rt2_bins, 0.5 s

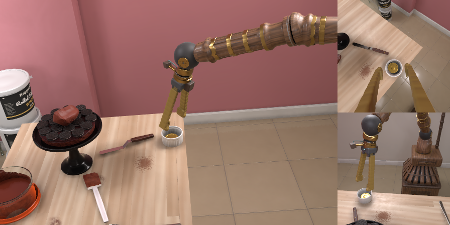R 1003 -451 1019, 22 -19 -96, -66 -75 0, 88. Camera 976 921 1981, 3 -83 -56, -100 2 -8

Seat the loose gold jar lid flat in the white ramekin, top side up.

0 105 148 152 88 83 134 77
